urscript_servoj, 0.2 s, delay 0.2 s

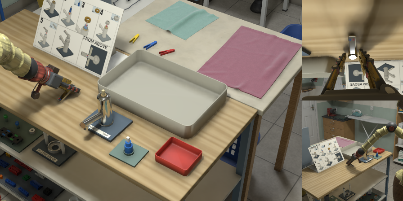R joints -42 12 35 92 -80 22 105, 620 390 31, 66 9 -74, -15 99 -1, 46. Torso joints 70. Camera -201 -964 1299, 51 55 -66, 73 -69 -1
servoj([-0.7294, 0.2048, 0.6069, 1.6100, -1.3886, 0.3858, 1.8253])
rq_move(167)
set_torso([0.070])

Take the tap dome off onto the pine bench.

servoj([-0.6989, 0.1790, 0.4207, 1.7280, -1.1156, 0.3936, 1.5138])
rq_move(132)
